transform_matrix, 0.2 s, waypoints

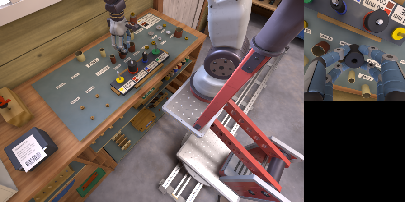R 727 110 950, 0 1 -100, -38 93 1, 15, tips 19 -15 146, 18 16 145, -18 16 145, -18 -16 146. Base. Camera 228 465 1444, 32 -38 -87, -75 -66 1
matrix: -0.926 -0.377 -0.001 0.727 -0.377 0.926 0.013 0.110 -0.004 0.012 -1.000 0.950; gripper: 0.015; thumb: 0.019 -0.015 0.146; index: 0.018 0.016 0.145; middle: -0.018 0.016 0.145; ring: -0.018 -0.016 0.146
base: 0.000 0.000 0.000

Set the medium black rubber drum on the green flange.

matrix: -0.968 -0.252 0.000 0.701 -0.252 0.968 0.003 0.059 -0.001 0.003 -1.000 0.961; gripper: 0.001; thumb: 0.019 -0.004 0.140; index: 0.018 -0.001 0.138; middle: -0.018 -0.001 0.138; ring: -0.018 0.001 0.139
